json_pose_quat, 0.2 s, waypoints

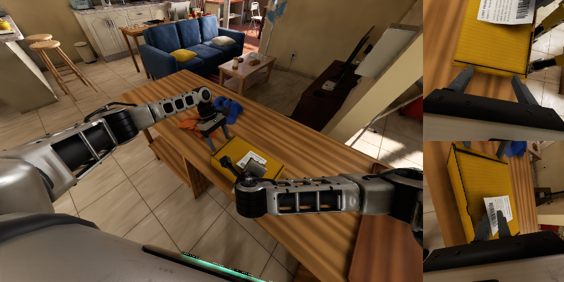R 384 -46 904, 74 -5 -67, 62 -33 71, 16. L 497 74 883, -25 -44 -86, -87 50 -1, 83. Base. Head 14 50. Camera 113 19 1349, 63 15 -76, 24 -97 0
{"right": {"position": [0.384, -0.046, 0.904], "rotation": [0.251, 0.752, 0.520, 0.319], "gripper": 0.016}, "left": {"position": [0.497, 0.074, 0.883], "rotation": [0.226, 0.484, -0.835, 0.135], "gripper": 0.083}, "base": [0.000, 0.000, 0.000], "head": [0.242, 0.870]}

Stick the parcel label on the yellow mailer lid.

{"right": {"position": [0.381, -0.044, 0.906], "rotation": [0.250, 0.752, 0.520, 0.319]}, "left": {"position": [0.497, 0.074, 0.877], "rotation": [0.224, 0.486, -0.835, 0.129], "gripper": 0.084}, "head": [0.240, 0.869]}
